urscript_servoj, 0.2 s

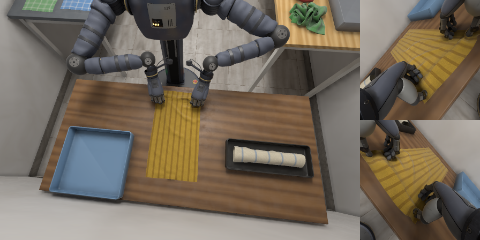R joints 72 30 -102 131 -153 84 -89, 386 -24 15, 0 1 -100, 96 28 0, 34, tips 16 27 123, 20 76 124, 5 75 125, -13 70 121, -28 71 109. L joints 63 65 -92 136 30 -59 62, 400 171 14, 1 0 -100, -91 41 -1, 35, tips 15 -22 123, 21 -74 124, 4 -70 124, -12 -70 122, -28 -71 110. Torso joints 691. Base. Camera 815 125 877, -32 -4 -95, -4 100 -3
servoj([1.2517, 0.5208, -1.7855, 2.2904, -2.6785, 1.4735, -1.5446]) # right
rq_move(165) # right
set_thumb([0.016, 0.027, 0.123]) # right
set_index([0.020, 0.076, 0.124]) # right
set_middle([0.005, 0.075, 0.125]) # right
set_ring([-0.013, 0.070, 0.121]) # right
set_little([-0.028, 0.071, 0.109]) # right
servoj([1.0944, 1.1330, -1.6055, 2.3814, 0.5153, -1.0303, 1.0834]) # left
rq_move(163) # left
set_thumb([0.015, -0.022, 0.123]) # left
set_index([0.021, -0.074, 0.124]) # left
set_middle([0.004, -0.070, 0.124]) # left
set_ring([-0.012, -0.070, 0.122]) # left
set_little([-0.028, -0.071, 0.110]) # left
set_torso([0.691])
set_base([0.000, 0.000, 0.0000])

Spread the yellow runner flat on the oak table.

servoj([1.2360, 0.5206, -1.8022, 2.2882, -2.6969, 1.4727, -1.5374]) # right
rq_move(88) # right
set_thumb([0.016, 0.000, 0.124]) # right
set_index([0.021, 0.076, 0.125]) # right
set_middle([0.005, 0.083, 0.125]) # right
set_ring([-0.013, 0.075, 0.121]) # right
set_little([-0.028, 0.077, 0.109]) # right
servoj([1.0970, 1.1390, -1.6350, 2.3743, 0.4987, -1.0136, 1.0927]) # left
rq_move(96) # left
set_thumb([0.015, -0.005, 0.124]) # left
set_index([0.021, -0.083, 0.125]) # left
set_middle([0.004, -0.082, 0.125]) # left
set_ring([-0.012, -0.076, 0.122]) # left
set_little([-0.028, -0.077, 0.110]) # left
set_torso([0.693])
set_base([0.000, 0.000, -0.0003])
